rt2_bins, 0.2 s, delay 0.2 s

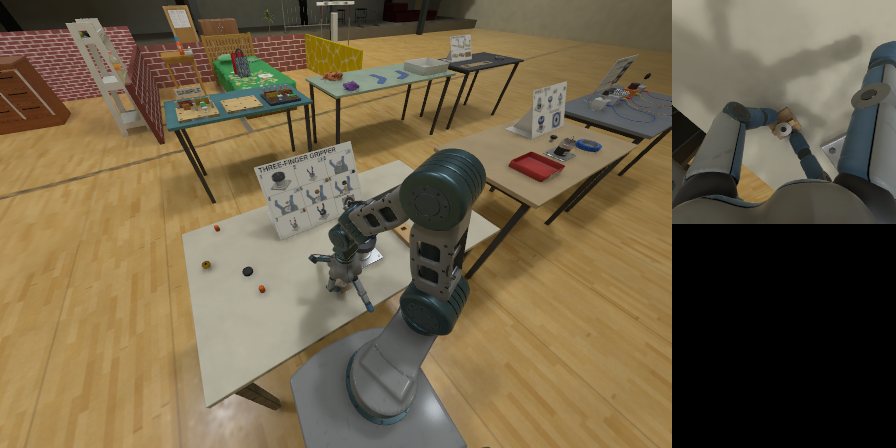R 352 -46 21, 0 0 -100, 29 -96 0, 30, tips 0 -25 158, 124 0 138, 0 25 157, -124 0 138. Base. Head -24 47. Camera 14 131 720, 63 -28 -73, -40 -92 0

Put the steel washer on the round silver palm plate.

0 128 128 128 128 128 128 243 128 128 128 128 128 128 128 127 128 128 128 128 128 128 128 128 128
